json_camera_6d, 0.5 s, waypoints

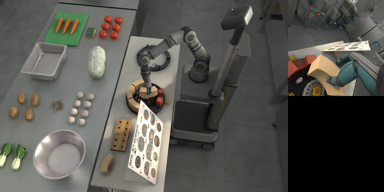R 31 -38 1698, 2 55 83, 11 83 -55, 31, tips 13 16 104, 17 60 105, 3 60 105. Base. Camera 1560, -1 -56 -83
{"arm": {"position": [0.031, -0.038, 1.698], "rotation": [0.993, -0.103, 0.049, 0.113, 0.827, -0.550], "gripper": 0.031, "thumb": [0.013, 0.016, 0.104], "index": [0.017, 0.060, 0.105], "middle": [0.003, 0.060, 0.105]}, "base": [0.000, 0.000, 0.000]}

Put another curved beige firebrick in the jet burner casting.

{"arm": {"position": [0.049, 0.031, 1.666], "rotation": [0.936, -0.300, 0.182, 0.351, 0.774, -0.527], "gripper": 0.017, "thumb": [0.015, 0.041, 0.097], "index": [0.017, 0.044, 0.101], "middle": [0.004, 0.051, 0.102]}, "base": [0.000, 0.000, 0.000]}
